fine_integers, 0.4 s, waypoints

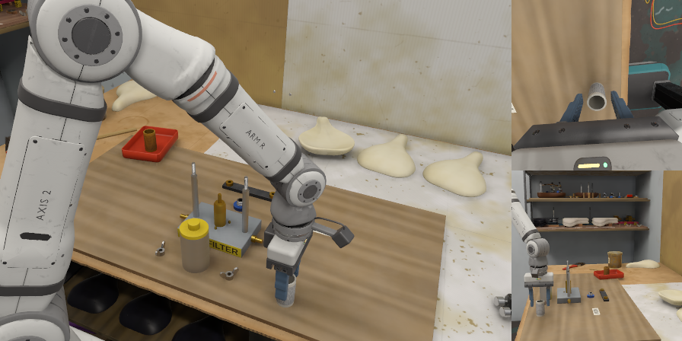R 370 -277 62, 0 0 -100, -100 1 0, 52. Base. Camera -181 -424 657, 79 31 -54, 38 -92 3
37026,-27728,6237,-22050,22372,-24,5214,0,0,0

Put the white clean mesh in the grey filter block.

37016,-27737,6298,-22031,22369,-41,2314,13,0,0
